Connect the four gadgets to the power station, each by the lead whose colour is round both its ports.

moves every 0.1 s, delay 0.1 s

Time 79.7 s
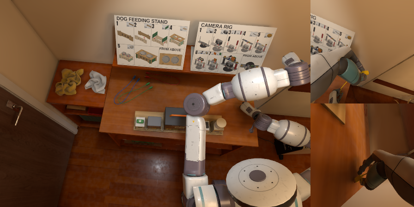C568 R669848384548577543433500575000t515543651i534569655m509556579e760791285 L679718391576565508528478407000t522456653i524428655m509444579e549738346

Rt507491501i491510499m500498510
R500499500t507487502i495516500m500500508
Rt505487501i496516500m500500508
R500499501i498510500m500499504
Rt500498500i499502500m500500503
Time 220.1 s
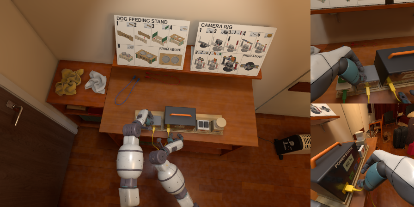C568 R531846331505571571600500493012t521535653i523582655m508554593e555857208 L488826354545589502508498400002t521458653i524425655m509446593e466776214

hold
hold
hold
hold
hold
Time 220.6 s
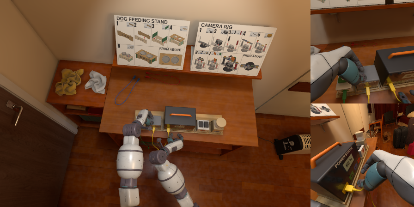C568 R531846331505571571600500493012t521535653i523582655m508554593e555857208 L488826354545589502508498400002t521458653i524425655m509446593e466776214

hold
hold
hold
Lt495506501
hold
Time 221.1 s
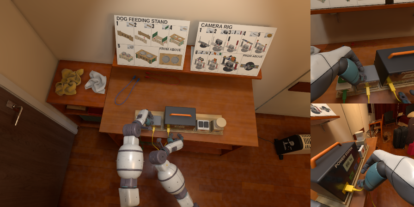C568 R531846331505571571600500493012t521535653i523582655m508554593e555857208 L488826354545589502508498400002t521458653i524425655m509446593e466776214

hold
hold
hold
hold
hold
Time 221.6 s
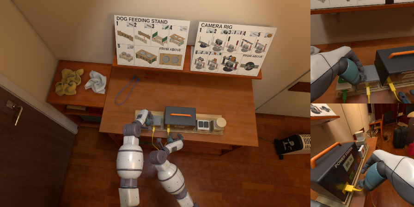C568 R531846331505571571600500493012t521535653i523582655m508554593e555857208 L488826354545589502508498400002t522458653i524425655m509446593e466776214

hold
hold
hold
hold
hold
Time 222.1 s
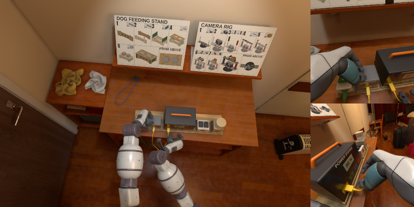C568 R531846331505571571600500493012t521535653i523582655m508554593e555857208 L488826354545589502508498400002t522458653i524425655m509446593e466776214

hold
hold
hold
hold
hold
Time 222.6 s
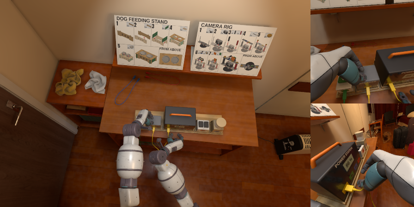C568 R531846331505571571600500493012t521535653i523582655m508554593e555857208 L488826354545589502508498400002t522458653i524425655m509446593e466776214

hold
hold
hold
hold
hold
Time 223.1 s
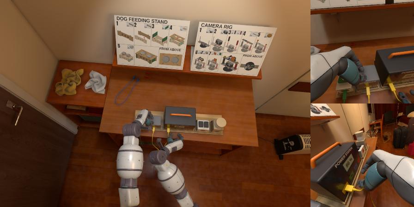C568 R531846331505571571600500493012t521535653i523582655m508554593e555857208 L488826354545589502508498400002t522458653i524425655m509446593e466776214

hold
hold
hold
hold
hold
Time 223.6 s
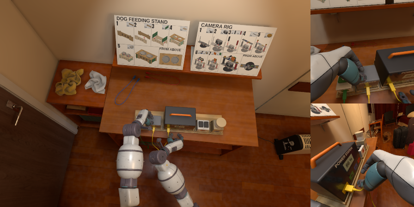C568 R531846331505571571600500493012t521535653i523582655m508554593e555857208 L488826354545589502508498400002t522458653i524425655m509446593e466776214

hold
hold
hold
hold
hold
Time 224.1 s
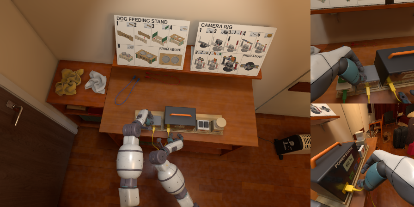C568 R531846331505571571600500493012t521535653i523582655m508554593e555857208 L488826354545589502508498400002t522458653i524425655m509446593e466776214

hold
hold
hold
hold
hold
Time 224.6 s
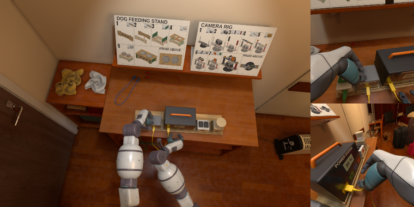C568 R531846331505571571600500493012t521535653i523582655m508554593e555857208 L488826354545589502508498400002t522458653i524425655m509446593e466776214

Lt494506501
hold
hold
hold
hold
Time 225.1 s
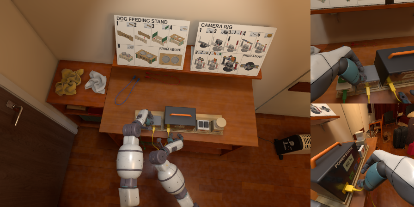C568 R531846331505571571600500493012t521535653i523582655m508554593e555857208 L488826354545589502508498400002t522458653i524425655m509446593e466776214

hold
hold
hold
hold
hold
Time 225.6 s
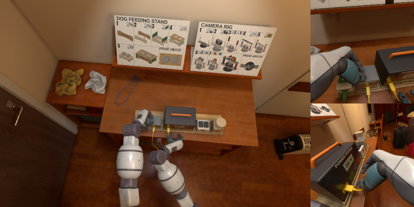C568 R531846331505571571600500493012t521535653i523582655m508554593e555857208 L488826354545589502508498400002t522458653i524425655m509446593e466776214

hold
hold
hold
hold
hold
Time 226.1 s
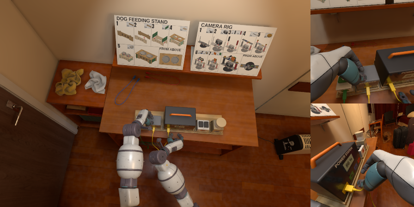C568 R531846331505571571600500493012t521535653i523582655m508554593e555857208 L488826354545589502508498400002t522458653i524425655m509446593e466776214

hold
hold
hold
hold
hold
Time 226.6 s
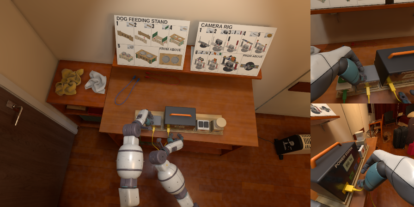C568 R531846331505571571600500493012t521535653i523582655m508554593e555857208 L488826354545589502508498400002t522458653i524425655m509446593e466776214

hold
hold
hold
hold
hold
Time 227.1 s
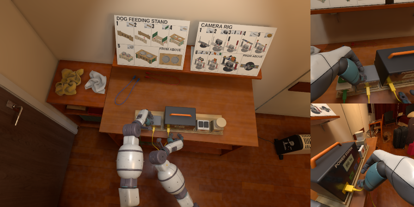C568 R531846331505571571600500493012t521535653i523582655m508554593e555857208 L488826354545589502508498400002t522458653i524425655m509446593e466776214

hold
hold
hold
hold
hold
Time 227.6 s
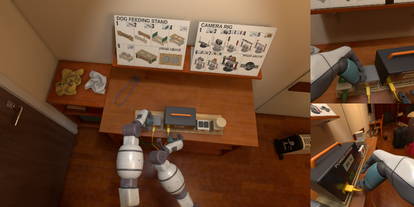C568 R531846331505571571600500493012t521535653i523582655m508554593e555857208 L488826354545589502508498400002t522458653i524425655m509446593e466776214

hold
hold
hold
hold
hold
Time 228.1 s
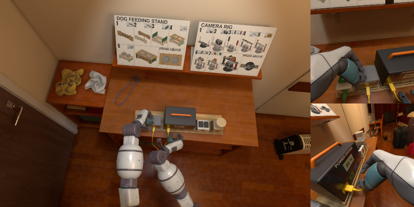C568 R531846331505571571600500493012t521535653i523582655m508554593e555857208 L488826354545589502508498400002t522458653i524425655m509446593e466776214

hold
hold
hold
hold
hold
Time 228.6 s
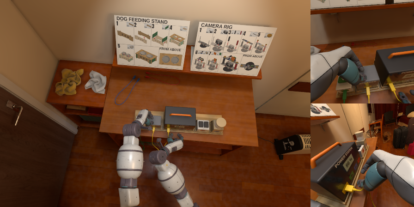C568 R531846331505571571600500493012t521535653i523582655m508554593e555857208 L488826354545589502508498400002t522458653i524425655m509446593e466776214

hold
hold
hold
hold
hold
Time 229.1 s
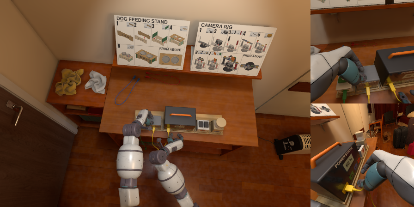C568 R531846331505571571600500493012t521535653i523582655m508554593e555857208 L488826354545589502508498400002t522458653i524425655m509446593e466776214

hold
hold
hold
hold
hold
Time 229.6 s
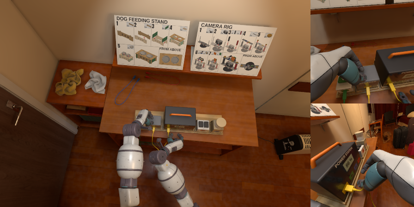C568 R531846331505571571600500493012t521535653i523582655m508554593e555857208 L488826354545589502508498400002t522458653i524425655m509446593e466776214

hold
hold
hold
hold
hold
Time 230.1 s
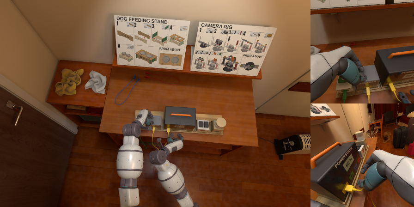C568 R531846331505571571600500493012t521535653i523582655m508554593e555857208 L488826354545589502508498400002t522458653i524425655m509446593e466776214

hold
hold
hold
hold
hold
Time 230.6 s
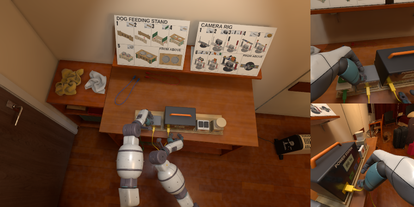C568 R531846331505571571600500493012t521535653i523582655m508554593e555857208 L488826354545589502508498400002t522458653i524425655m509446593e466776214

hold
hold
hold
hold
hold
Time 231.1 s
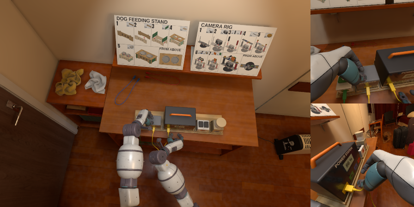C568 R531846331505571571600500493012t521535653i523582655m508554593e555857208 L488826354545589502508498400002t522458653i524425655m509446593e466776214

hold
hold
hold
hold
hold
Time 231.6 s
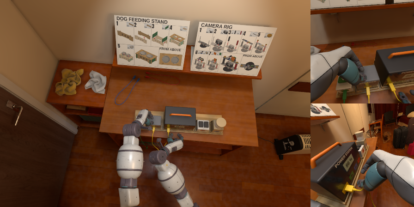C568 R531846331505571571600500493012t521535653i523582655m508554593e555857208 L488826354545589502508498400002t522458653i524425655m509446593e466776214

hold
hold
hold
hold
hold
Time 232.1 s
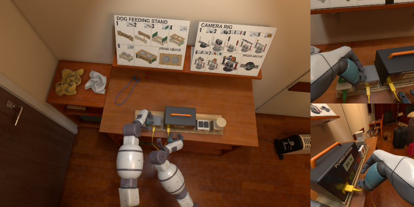C568 R531846331505571571600500493012t521535653i523582655m508554593e555857208 L488826354545589502508498400002t522458653i524425655m509446593e466776214

hold
hold
hold
hold
hold
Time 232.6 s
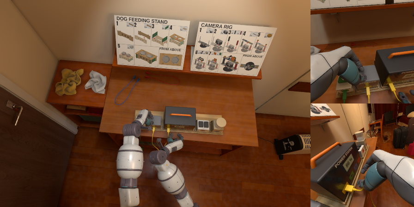C568 R531846331505571571600500493012t521535653i523582655m508554593e555857208 L488826354545589502508498400002t522458653i524425655m509446593e466776214

hold
hold
hold
hold
hold
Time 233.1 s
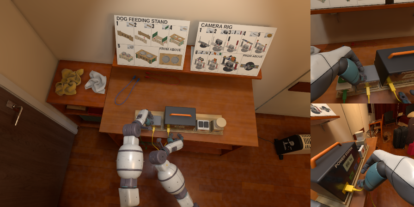C568 R531846331505571571600500493012t521535653i523582655m508554593e555857208 L488826354545589502508498400002t522458653i524425655m509446593e466776214

hold
hold
hold
hold
hold
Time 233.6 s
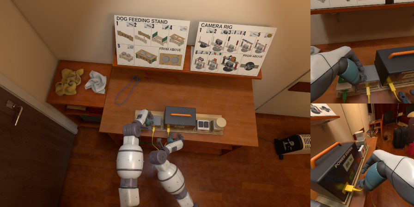C568 R531846331505571571600500493012t521535653i523582655m508554593e555857208 L488826354545589502508498400002t522458653i524425655m509446593e466776214

hold
hold
hold
hold
hold
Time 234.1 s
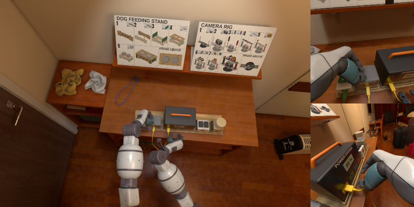C568 R531846331505571571600500493012t521535653i523582655m508554593e555857208 L488826354545589502508498400002t522458653i524425655m509446593e466776214

hold
hold
hold
hold
hold
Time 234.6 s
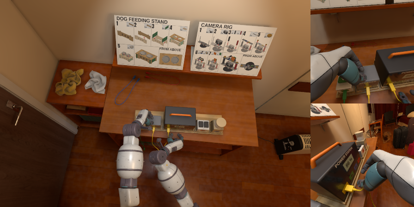C568 R531846331505571571600500493012t521535653i523582655m508554593e555857208 L488826354545589502508498400002t522458653i524425655m509446593e466776214

hold
hold
hold
hold
hold
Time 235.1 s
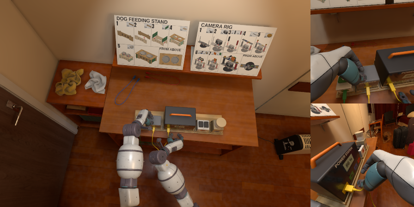C568 R531846331505571571600500493012t521535653i523582655m508554593e555857208 L488826354545589502508498400002t522458653i524425655m509446593e466776214

hold
hold
Lt494507501
hold
hold
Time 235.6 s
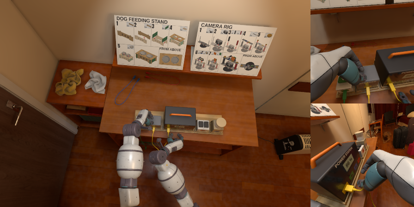C568 R531846331505571571600500493012t521535653i523582655m508554593e555857208 L488826354545589502508498400002t522458653i524425655m509446593e466776214

hold
hold
hold
hold
Lt494506501
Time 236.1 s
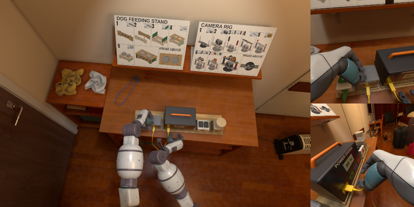C568 R531846331505571571600500493012t521535653i523582655m508554593e555857208 L488826354545589502508498400003t522458653i524425655m509446593e466776214

hold
hold
hold
hold
hold
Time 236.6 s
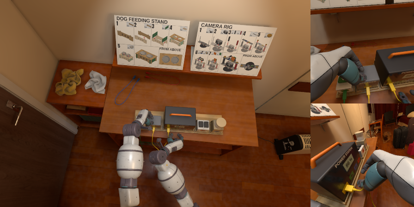C568 R531846331505571571600500493012t521535653i523582655m508554593e555857208 L488826354545589502508498400002t522458653i524425655m509446593e466776214

hold
hold
hold
hold
hold
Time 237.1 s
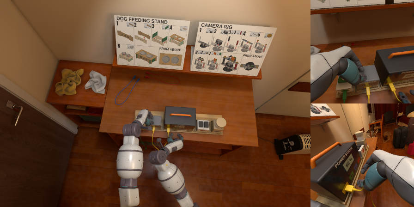C568 R531846331505571571600500493012t521535653i523582655m508554593e555857208 L488826354545589502508498400002t522458653i524425655m509446593e466776214

hold
hold
hold
hold
hold
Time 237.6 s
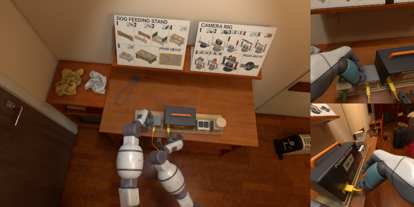C568 R531846331505571571600500493012t521535653i523582655m508554593e555857208 L488826354545589502508498400002t522458653i524425655m509446593e466776214

hold
hold
hold
hold
hold
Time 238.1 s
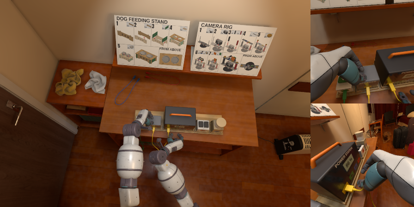C568 R531846331505571571600500493012t521535653i523582655m508554593e555857208 L488826354545589502508498400002t522458653i524425655m509446593e466776214

hold
hold
hold
hold
hold
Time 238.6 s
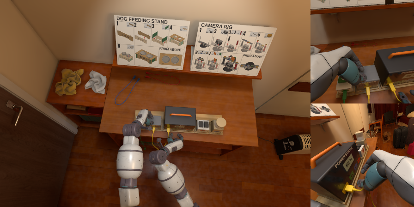C568 R531846331505571571600500493012t521535653i523582655m508554593e555857208 L488826354545589502508498400002t522458653i524425655m509446593e466776214

hold
hold
hold
hold
hold
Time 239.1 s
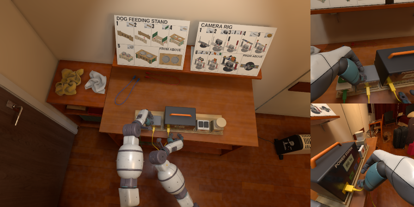C568 R531846331505571571600500493012t521535653i523582655m508554593e555857208 L488826354545589502508498400002t522458653i524425655m509446593e466776214

hold
hold
hold
hold
hold
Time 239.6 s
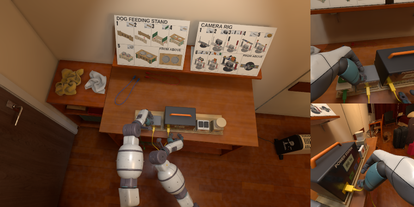C568 R531846331505571571600500493012t521535653i523582655m508554593e555857208 L488826354545589502508498400002t522458653i524425655m509446593e466776214

hold
hold
hold
hold
hold
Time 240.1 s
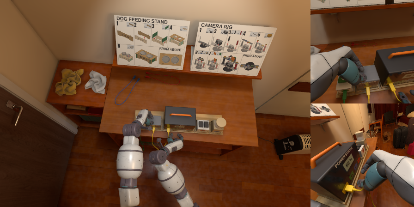C568 R531846331505571571600500493012t521535653i523582655m508554593e555857208 L488826354545589502508498400002t522458653i524425655m509446593e466776214

hold
hold
hold
hold
hold
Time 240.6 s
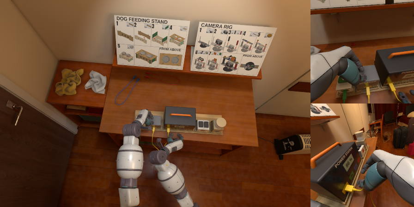C568 R531846331505571571600500493012t521535653i523582655m508554593e555857208 L488826354545589502508498400002t522458653i524425655m509446593e466776214

hold
Lt495506501
hold
hold
hold
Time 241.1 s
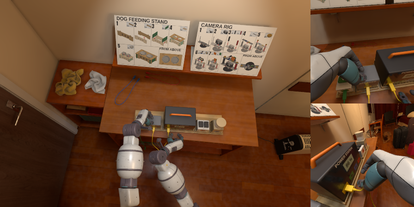C568 R531846331505571571600500493012t521535653i523582655m508554593e555857208 L488826354545589502508498400002t522458653i524425655m509446593e466776214

hold
hold
hold
hold
Lt494505501
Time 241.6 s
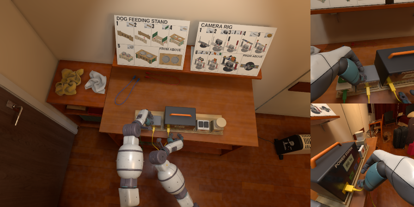C568 R531846331505571571600500493012t521535653i523582655m508554593e555857208 L488826354545589502508498400002t522458653i524425655m509446593e466776214

hold
hold
hold
R500499496t500498500i500501500 L498504501e485509500
R500496489499499500500t500495500i499504500 L498498500t494506501e474512498
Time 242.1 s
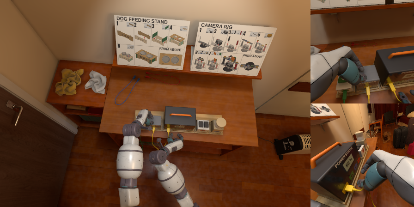C568 R531846331505571571600500493012t521535653i523582655m508554593e555857208 L488826354545589502508498400002t522458653i524425655m509446593e466776214

R500493484498498500500t500493500i499506500 L498493497
R500490480498497500500 L498486494t497503500
R501488470496495500500t500496500 L495478487t502498500
R501490461494492500500e514514487 L490473480t504496499
R500503461491488499500t500499500e519516484 L484477470501501499500t504496499
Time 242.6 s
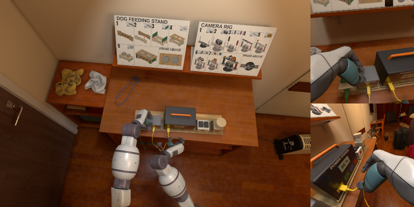C568 R531842322502573568600500497022t522528653i522587655m508554593e557861205 L487820353544590502509498400007t517463654i524425655m509446593e451781212

R499518466488485498500e520517482 L480482463
R499531471485482497500e521518481 L476486458501501499500t501499500
R498536473484480497500e522516481 L475485456501501499500
R498538475484480495500t500501500e524514482 L475485454501501498500
R498539475484480494500e523512483 L475483454501502498500
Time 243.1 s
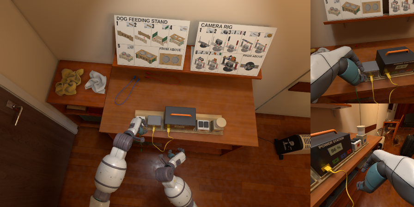C568 R529852304488586550597499525023t522527653i522588655m508554593e568870195 L477811335544590505508501400003t521459653i524425655m509446593e417787200

R497540475485479493500e523511484 L474483455501502498500
R496540475485479492500e524509485 L474484455501501499500
R495540475486479491500e523507487 L474484455501501499500
R495539475487480490500e523506488 L474483454501501499500
R495540474488480489500e522505489 L474484455501502499500
